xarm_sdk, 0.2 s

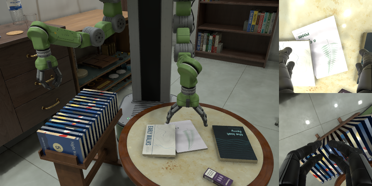R 477 -409 662, 0 -1 -100, -75 67 0, 14, tips 18 -16 146, 18 15 146, -18 15 147, -18 -15 147. L 516 235 532, 0 1 -100, 2 100 1, 126, tips 18 83 142, 18 -82 142, -18 -82 142, -18 82 142. Base. Camera 1370 187 1150, -86 -16 -49, -17 99 -4
right.set_servo_cartesian([476.8, -409.2, 662.4, -179.8, -0.2, -131.8])
right.set_gripper_position(97)
right.move_thumb(18.4, -15.5, 146.4)
right.move_index(18.4, 14.8, 146.2)
right.move_middle(-18.4, 14.9, 146.6)
right.move_ring(-18.4, -14.9, 146.6)
left.set_servo_cartesian([515.6, 235.3, 532.4, 179.2, -0.1, 178.8])
left.set_gripper_position(850)
left.move_thumb(18.4, 82.7, 141.8)
left.move_index(18.4, -82.3, 141.6)
left.move_middle(-18.4, -82.3, 141.5)
left.move_ring(-18.4, 82.4, 141.5)
base.move(0.0, 0.0, 0.0)

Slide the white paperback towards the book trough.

right.set_servo_cartesian([476.8, -409.1, 662.3, -179.8, -0.2, -131.8])
right.set_gripper_position(98)
right.move_thumb(18.4, -14.8, 146.0)
right.move_index(18.4, 15.2, 146.3)
right.move_middle(-18.4, 15.3, 146.7)
right.move_ring(-18.4, -15.3, 146.7)
left.set_servo_cartesian([528.0, 182.9, 530.2, 179.7, -0.2, 180.2])
left.move_thumb(18.4, 82.1, 142.1)
left.move_index(18.4, -82.6, 141.5)
left.move_middle(-18.4, -82.7, 141.5)
left.move_ring(-18.4, 82.7, 141.5)
